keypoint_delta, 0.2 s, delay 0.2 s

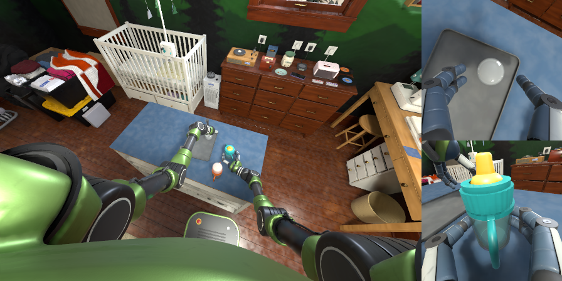R 131 894 468, -26 18 95, 96 0 27, 57, tips 0 -38 145, 12 35 146, -12 37 146. L -16 872 628, -1 88 47, 100 0 2, 88, tips 0 53 146, 12 -52 147, -12 -52 147. Base. Camera 944, 0 84 54, 100 0 0

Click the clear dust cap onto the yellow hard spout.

R500500500514500504486500496t500531491i500475493m500474494 L499516503491500500511500501t500495500i500504500m500505500
